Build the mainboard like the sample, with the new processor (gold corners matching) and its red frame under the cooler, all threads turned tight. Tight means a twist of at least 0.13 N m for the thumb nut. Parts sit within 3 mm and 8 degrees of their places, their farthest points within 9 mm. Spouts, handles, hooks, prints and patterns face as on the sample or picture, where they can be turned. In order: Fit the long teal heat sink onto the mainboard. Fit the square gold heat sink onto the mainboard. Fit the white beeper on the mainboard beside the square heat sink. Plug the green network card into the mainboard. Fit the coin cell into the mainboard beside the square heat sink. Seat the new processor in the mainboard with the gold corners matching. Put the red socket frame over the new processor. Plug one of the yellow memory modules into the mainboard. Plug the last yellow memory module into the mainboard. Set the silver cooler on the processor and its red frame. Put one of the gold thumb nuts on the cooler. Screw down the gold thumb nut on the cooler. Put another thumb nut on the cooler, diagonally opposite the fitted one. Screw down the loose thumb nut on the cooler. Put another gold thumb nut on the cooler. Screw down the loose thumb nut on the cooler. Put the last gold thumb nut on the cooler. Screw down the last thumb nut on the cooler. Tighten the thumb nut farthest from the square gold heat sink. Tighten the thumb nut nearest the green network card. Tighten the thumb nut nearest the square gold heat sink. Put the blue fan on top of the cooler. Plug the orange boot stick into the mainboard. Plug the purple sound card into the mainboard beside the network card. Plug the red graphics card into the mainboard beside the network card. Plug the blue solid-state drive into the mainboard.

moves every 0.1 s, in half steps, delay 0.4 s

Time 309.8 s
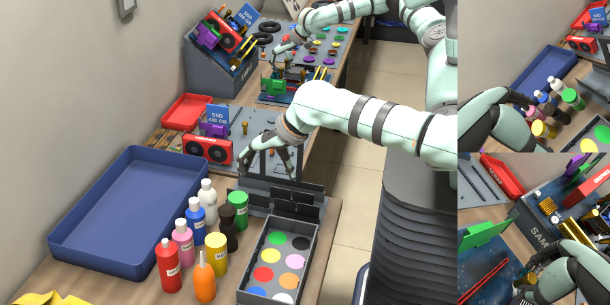C536 R538697641502600500401501514022t512522604i520556605m505557605e633637638 L513654440506600498594494466080t513510603i518411604m503410605e591609388

R500498497499536501500t500498500i500497500m500500499
R503496497501590499500i500496500
R504494498503604500500i500495500
R501496499501602501500t500504500i499499500m500498500
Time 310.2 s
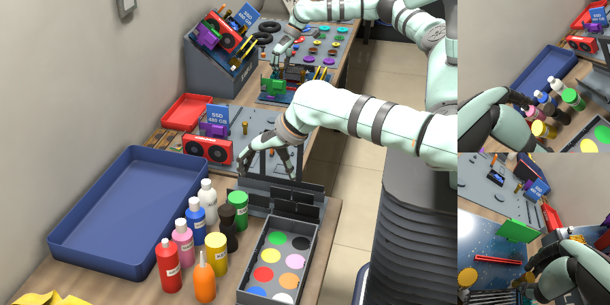C536 R538697642501600501420501440014t513526604i520553605m505552606e624646637 L512654440506600498594494466080t513510603i518411604m503410605e591609388

R499498499499598501500t500510497i498496498m500495498
R499498499500600503500t501516495i498494497m500492497
R499496501501604501500t501515495m499491497
R500496503501608501500i499494498e445500489
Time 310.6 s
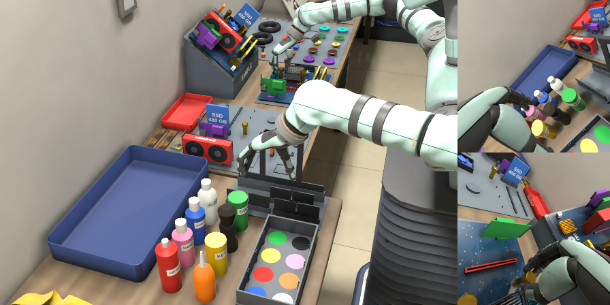C536 R538697641501600501401502485015t513524604i521550606m505553605e632639638 L513654440505600498594494466080t513510603i518411604m503410605e591609388

R500496503501608501500m499492497
R502496504501608501500
R503496503500608500500i499495498e412496467
R503496503500608500500t500509497i499497499m500495498
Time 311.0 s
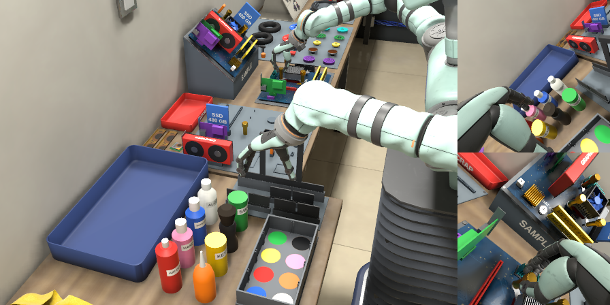C536 R537697641501600500418501557010t513527604i520548605m506552605e629636638 L512654440506600498594494466080t513510603i518411604m503410605e591609388

R504496501501608499500t500501500i500499500m500499500
R504494501503574500500t500499500i500501500m500501500
R504496498503490500500t500499500i500502500m500502500
R504496498500422500500t500498500i500502500m500502500
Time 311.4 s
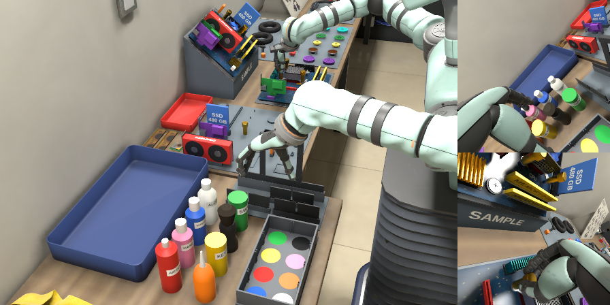C536 R537697642500600499486501599010t514527604i520548605m505551605e613635633 L512655440506600498594494466080t513510603i518411604m503410605e591609388

R506496500499396501500t500497500i500503500m500502500
R503498500499390501500t500496500i500503500m500503500
R501498499500390500500e581504529
R501496499500392500500t500499500i500504500
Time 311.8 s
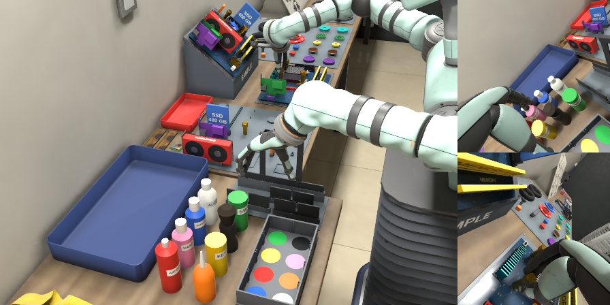C536 R537697642501600500528500596013t514526604i520549605m505553606e603634628 L512655440506600498594494466080t513510603i518411604m503410605e591609388

R503496497499390501500t499500500
R504496498499392501500i500503500
R503496500499396501500t499500500
R501496501497398503500t500503500i500497500m501496499
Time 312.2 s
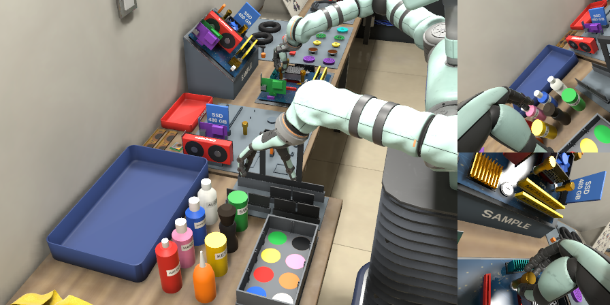C536 R538697642501600500451501587020t514522604i520553605m505556606e621636636 L513654440506600498594494466080t513510603i518411604m503410605e591609388

R503494503497398503500t500505500m501494499
R501494501499394504500i500496500m500495500
R501496499499392504500t500504500i500496500m500498500
R501496499499412501500t500499500i500496500m500501500
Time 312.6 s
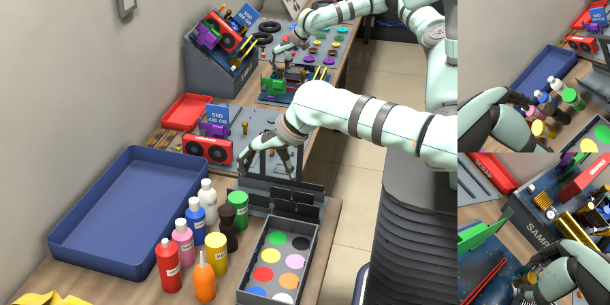C536 R538697641502600500403502525022t513522604i520556605m505557606e632636638 L513654440506600498594494466080t513510603i518411604m503410605e591609388

R501496499499490501500i500496500
R501496499500570500500t499499500i500495500
R503496500503600500500t499503500i499500500m500499500
R501496499501602501500t500509498i499497499m500496499
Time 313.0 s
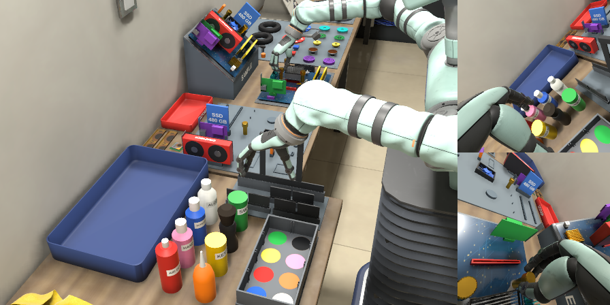C536 R538697641500600500414501448014t513525604i520552605m505552605e627644638 L512654440506600498594494466080t513510603i518411604m503410605e591609388

R501498499500600500500t501514496i499495498m499493498
R499498499500598500500t502516495i499493497m499492497
R499496501500602503500t502514495
R499496501500606503500t502515495i498493498m500491497
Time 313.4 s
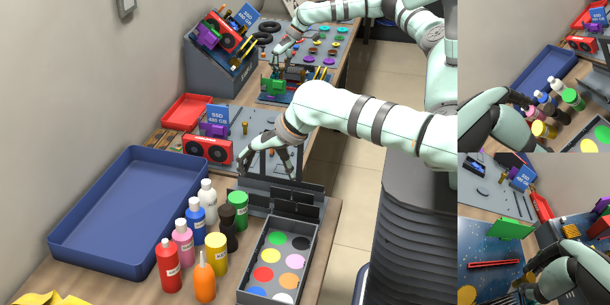C536 R538697641501600501403501475015t513524605i520549606m506553605e631641639 L513654440506600498594494466080t513510603i518411604m503410605e591609388

R500496503501608501500
R500496503503610500500
R500496503501610499500e413500471
R503496503500608500500t501513496i499494498m499493497
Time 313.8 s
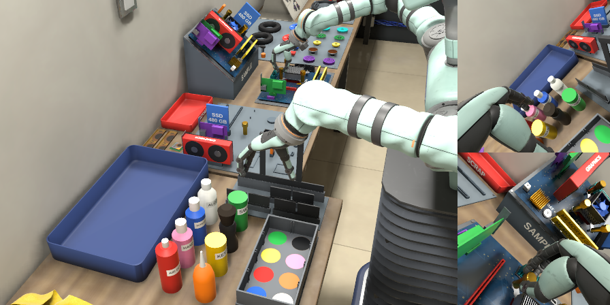C536 R538697641501600500413501549010t512528604i520548605m505552605e630636638 L512654440506600498594494466080t513510603i518411604m503410605e591609388

R503496503500608500500t500506498i500498499m500497499
R504496501501606499500t500500499i500501500m500501500
R503496500501570499500t500499500i500502500
R503496500501528501500t500499500i500502500m500502500
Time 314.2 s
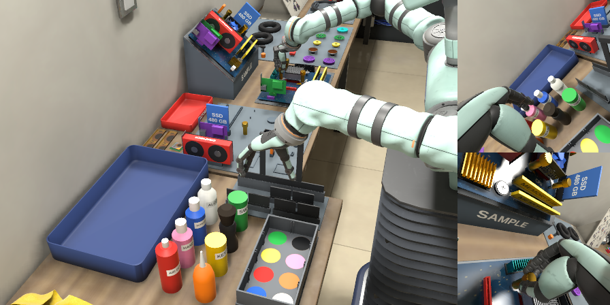C536 R537697642500600500476500597010t513527604i519548605m506551605e615637634 L512655440506600498594494466080t513510603i518411604m503410605e591609388

Rt500498500i500503500m500502500
R504496501500500500500t500496500i500505500m500504500
R503496500t500495500i500506500
Rt500497500
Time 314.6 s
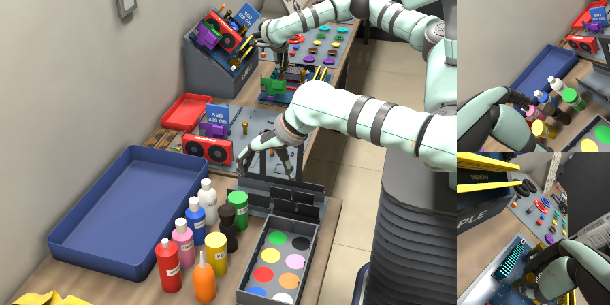C536 R537697642501600500545500589013t513525604i520550605m505553606e600636626 L512655440506600498594494466080t513510603i518411604m503410605e591609388

R501498499500496500500t500499500
R503498500500462500500t500501500
R503498500500420500500e553504534
R503498500499400501500
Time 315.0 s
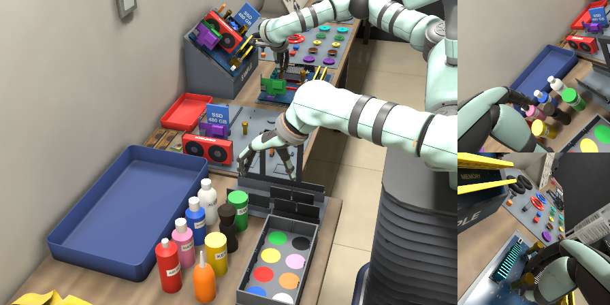C536 R538696642500600500547500588021t513522604i520554605m505556606e599635625 L512654440506600498594494466080t513510603i518411604m503410605e591609388

R503496497499394501500
R503496497500392500500
R501498499500392500500
R501498499499392501500
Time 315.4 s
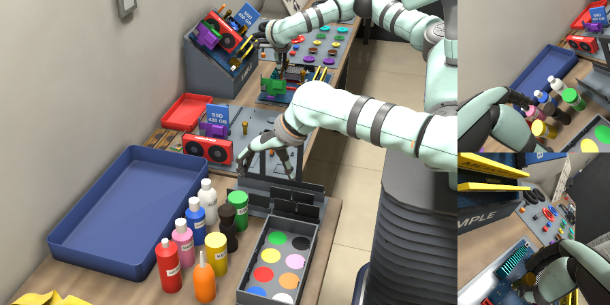C536 R537697642501600500519500598023t513521604i520557605m505557606e606636629 L512655440506600498594494466080t513510603i518411604m503410605e591609388

R504496498499390501500
R504496498497394500500
R503496500497400500500i500499500m500498499
R501496501499402501500t500505500i500495500m500494499
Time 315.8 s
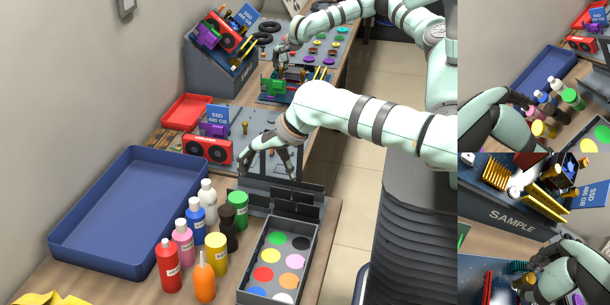C536 R537697641501600500442500582023t513522604i520557605m505557606e623637637 L512654440506600498594494466080t513510603i518411604m503410605e591609388

R500496503497400503500
R501496501497396503500i500495500m500495500
R503496500499394501500t500504500i500494500m500495500e434542487
R503496497499440501500t500499500m500501500
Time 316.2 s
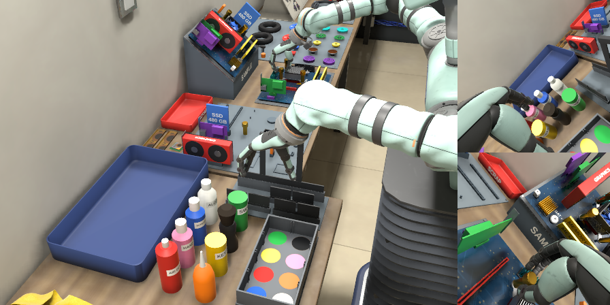C536 R538697641502600501401502515023t513522604i520557605m505557606e632638638 L513654440506600498594494466080t513510603i518411604m503410605e591609388

R501496496499526501500t500503499i500498499m500498499
R503496497501586499500t500510497i499497498m500497498
R504496498503604500500t501517494i499495497m499493497
R501496499501602501500t502516495i499494498m499492497
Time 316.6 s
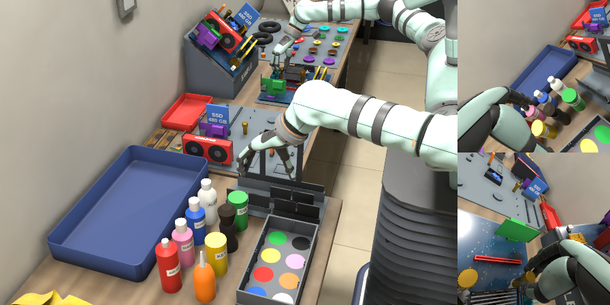C536 R538697642501600500419501442014t513526605i520552606m505552606e625646637 L512654441506600498594494466080t513510603i518411604m503410605e591609388

R500496497500600503500i498493497
R499496499500600503500i498493498
R499496499500604503500t503514495m500491496e466492494
R499496501501606501500
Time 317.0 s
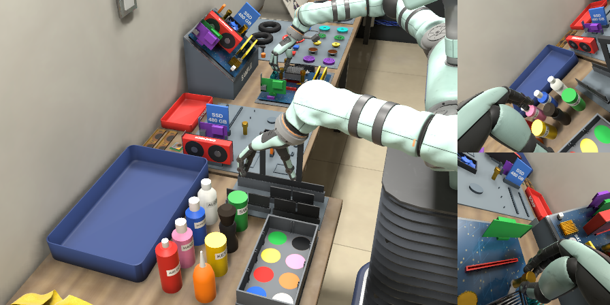C536 R538697641502600501401502483011t512527604i520550605m505552605e631640638 L513654440505600498594494466080t513510603i518411604m503410605e591609388

R499496501503608500500
R499496501501608499500
R499496501501608499500e412496467
R501496501503608500500t502510497i499496498m500495498
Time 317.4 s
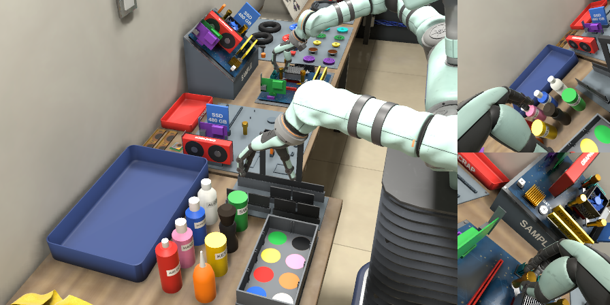C536 R538697641501600499417501556011t512528604i520550605m505551605e630635638 L512654440506600498594494466080t513510603i518411604m503410605e591609388

R501496501503608500500t500503500i500499500m500499500
R501494501501582499500t500499500i500501500m500501500
R501494499501500499500t500499500i500502500m500502500
R501496499501426499500t501499500i500503500m500502500
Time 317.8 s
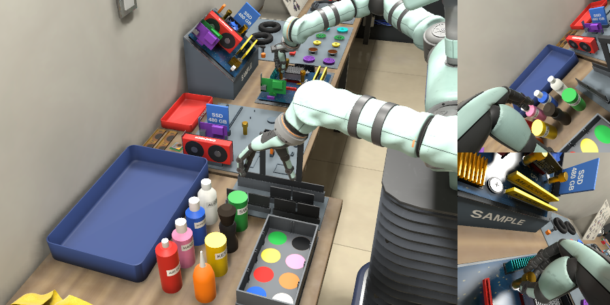C536 R537697642500600499484501599011t512527604i520549605m505551605e614636633 L512654440506600498594494466080t513510603i518411604m503410605e591609388

R504496498500398500500t500498500i500503500m500502500
R504496498500392500500t500497500i500503500m500503500
R501498499500392500500
R501498499499392501500i500503500e576496522
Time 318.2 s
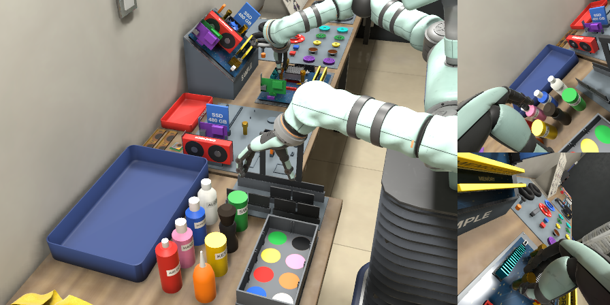C536 R537697642500600500529500596014t512525604i520551605m505553605e603635628 L512655440506600498594494466080t513510603i518411604m503410605e591609388

R503496500499392501500i500503500m500501500
R504498498499392501500t501499500
R504496498499396501500
R504496501499400501500t501503500i500498500m500497500
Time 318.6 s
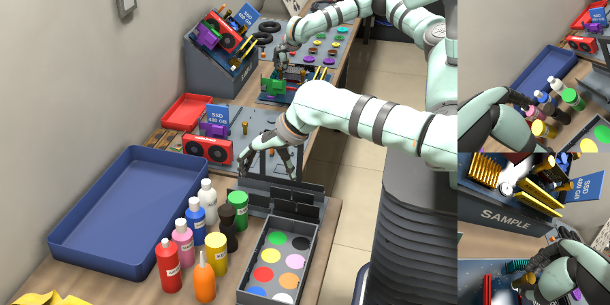C536 R537697641501600500452500588020t512523604i520554605m505556605e620637636 L513654440506600498594494466080t513510603i518411604m503410605e591609388

R502496504499402501500t500505500i500496500m500495500
R500496503497400500500
R500496500499396501500t500504500i500496500m500495500
R501496499499402501500t500499500i500496500m500495500
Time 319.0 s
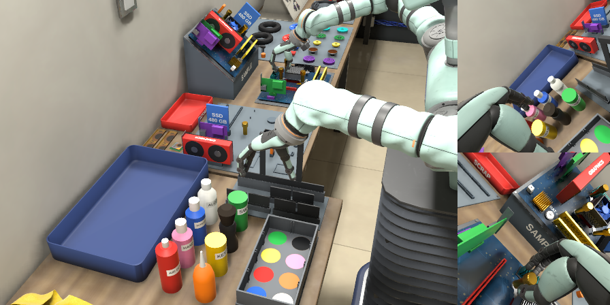C536 R538697641501600501403501526022t513522604i520557605m505557605e632636638 L512654440506600498594494466080t513510603i518411604m503410605e591609388

R503498497499472501500i500496500m501500500
R501498496500556500500t500502499i500499500m500498499
R504496498501598499500t500510497i500499499m500497498e549452508
R504496498501604501500t501516495i499496498m500493497
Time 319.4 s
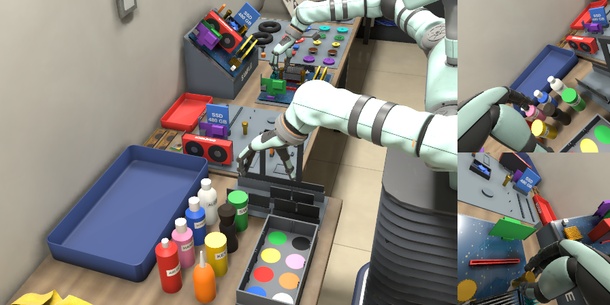C536 R538697642501600501412501452014t513526605i520553605m505552606e627643638 L512654440506600498594494466080t513510603i518411604m503410605e591609388

R501496499501602501500t502517495i499494498m500491496
R498496496499600501500t502515496m499490496
R499496499500602503500
R499496499501604501500t503514495
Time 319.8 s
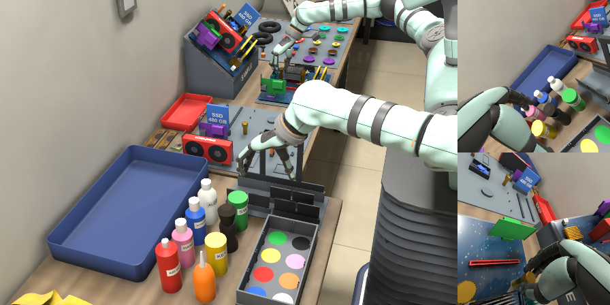C536 R538697641501600500404501471013t513526604i520551605m505551606e630641638 L512654440506600498594494466080t513510603i518411604m503410605e591609388

R497496500501608501500
R499496501501610501500
R499496501503610500500e413496471
R499496501503608500500m500492496
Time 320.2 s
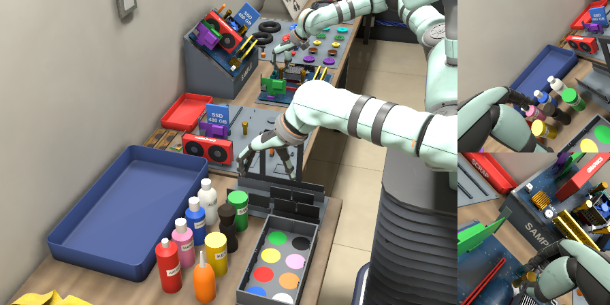C536 R538697641501600499411502545011t512528604i520550605m505551606e631635638 L512654440506600498594494466080t513510603i518411604m503410605e591609388

R501496501503608500500t500507498i499498499m500496498
R501494501503608500500t500501500i500501500m500501500
R501494501503552500500t500499500i500501500
R500496500503464500500t500499500i500502500m500502500
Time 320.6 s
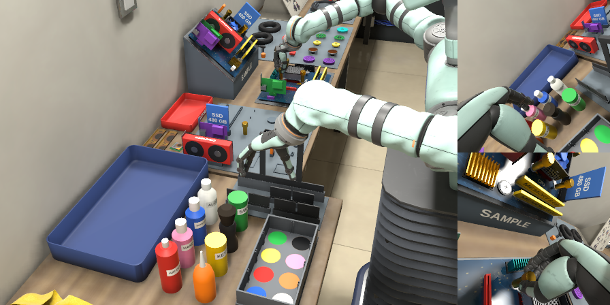C536 R538697642501600498472502596011t514527604i520550605m504550605e616635634 L512654440506600498594494466080t513510603i518411604m503410605e591609388

R503496500501410501500t500498500i500502500m500502500
R504496498501394501500t500497500i500504500m500503500
R503496500501392501500t500496500m500503500
R501498499499392501500t500498500i500503500m500503500e578500526
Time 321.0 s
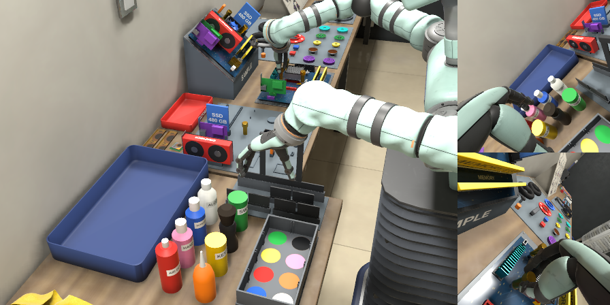C536 R537697642500600499535501594013t513526604i520551605m504552606e602634627 L512655440506600498594494466080t513510603i518411604m503410605e591609388

R501496499499392501500t500499500
R501496499499392501500i500502500m501501499
R504496498499394501500
R504496501499400501500t500499500
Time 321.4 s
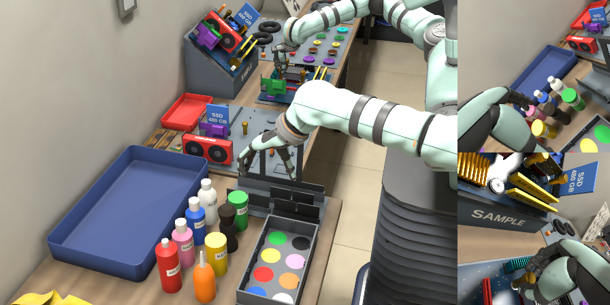C536 R538697642501600500463500593019t513523604i520554605m504555606e618636635 L513654440506600498594494466080t513510603i518411604m503410605e591609388

R501496501499400501500t500505500i500496500m500496500
R501496501499398501500i500496500
R501496501499394501500m500496500
R501496499499392501500t500504500i500496500m500495500
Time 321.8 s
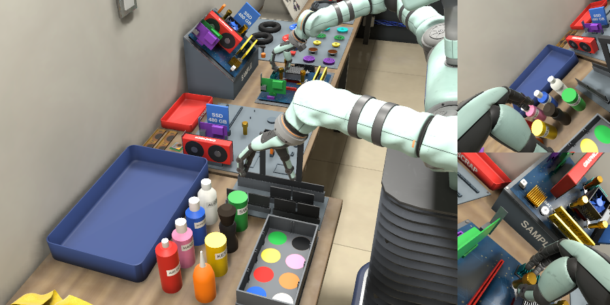C536 R538697641501600500407501537022t513522604i520557605m505557605e631635638 L512654440506600498594494466080t513510603i518411604m503410605e591609388

R501496499497410503500t499499500i500496500
R503496497499454501500i500496500m500501500
R503498497500488500500t499501500i500499500m500499500
Rt500508498i500499499m500497499
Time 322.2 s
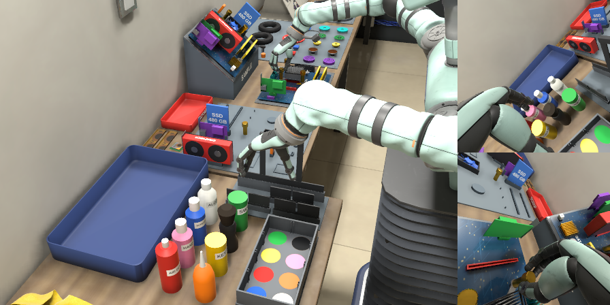C536 R538697642501600501408501462015t513526604i520553605m505553605e629642638 L512654440506600498594494466080t513510603i518411604m503410605e591609388

Rt501514496i499496499m500493498
R501498499501520499500
R499498499501564499500
R500496500501596499500i499496498m500494497
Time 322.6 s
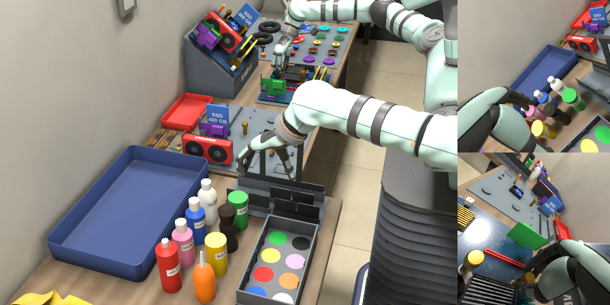C536 R538697641499600500431499428014t513525605i520550605m505552605e621647636 L512654440506600498594494466080t513510603i518411604m503410605e591609388

R501498499500604500500t501514496m499493497
R501498499501602501500t501516494i499494497m499492496
R500498497501598501500i499494498
R499498499499598501500
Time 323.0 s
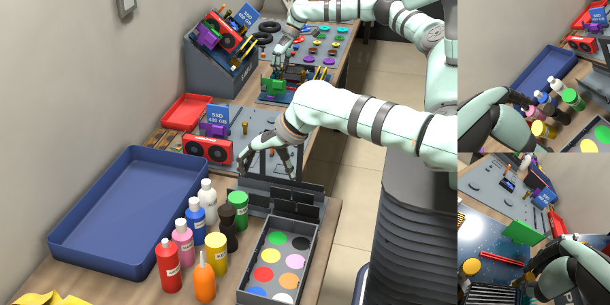C536 R538697641501600500416501445011t514527604i520550605m505551605e626645638 L512654441506600498594494466080t513510603i518411604m503410605e591609388

R499496501500602503500t502515495
R499496501501606501500
R499496501503610500500
R500496503501608499500
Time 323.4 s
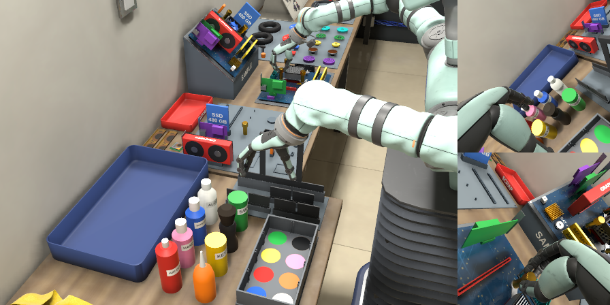C536 R538697641501600500402501519010t513528604i520549604m505551605e632636638 L512654440506600498594494466080t513510603i518411604m503410605e591609388

R500496503501608499500e409496467
R501496501503608497500t501511497i499497499m500494498
R503496503503608497500t500503499i500499500m500498500
R503496503503598497500t501500500i500501500m500501500
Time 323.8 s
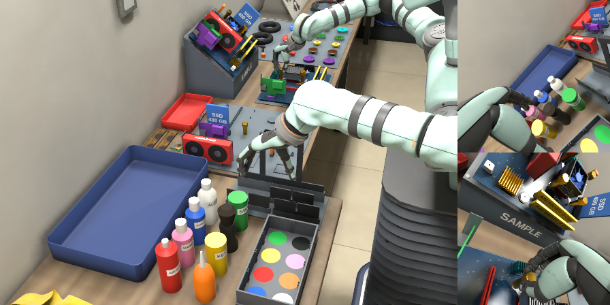C536 R537697641500600499444501583010t513528604i520549604m505551605e623636637 L512654440506600498594494466080t513510603i518411604m503410605e591609388

R503494500501558499500t501499500i500502500m500501500
Rt501499500i500503500m500502500
R504496501500502500500t500498500i500503500m500502500
Rt500496500i500504500m500503499
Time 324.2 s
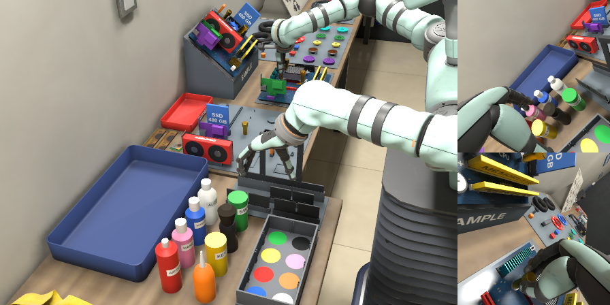C536 R537697642499600499523501597011t512527604i520549605m505551605e605635629 L512654440506600498594494466080t513510603i518411604m503410605e591609388

hold
R501498499
Rt500500499
Rt500498500i500503501m500502501
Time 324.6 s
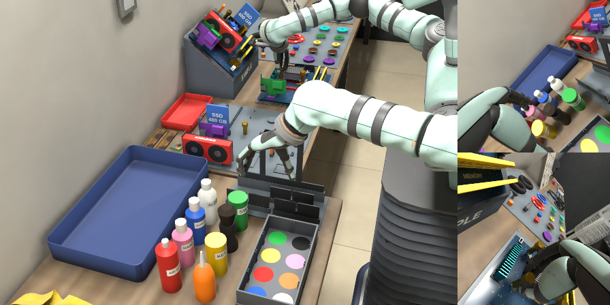C536 R537697642500600500547500588016t513525604i520552605m505554606e599635625 L512654440506600498594494466080t513510603i518411604m503410605e591609388

hold
R503484500i500503500
R503466500t500500501i500501500
R500456494500496500500t500499500i500502500m501501500
